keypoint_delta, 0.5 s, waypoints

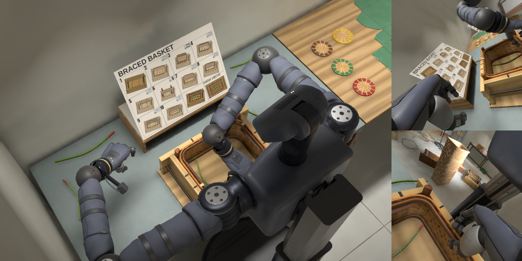R 161 1500 736, 4 100 3, 85 -1 -52, 23, tips 16 29 125, 22 69 125, 5 66 125, -10 41 61, -21 39 57. L -227 1388 717, 15 95 28, -46 31 -83, 22, tips 15 -21 124, 15 -73 125, 6 -43 74, -10 -41 66, -21 -39 59. Base. Camera 2410, 0 86 52, 100 0 0

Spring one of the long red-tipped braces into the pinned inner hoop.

R497450504505501497497501501t499500500i502496500m501498500r500500505l500500502 L500500500498501497502498504t500500500i500500500m500500500r500500500l499500500 B500500500
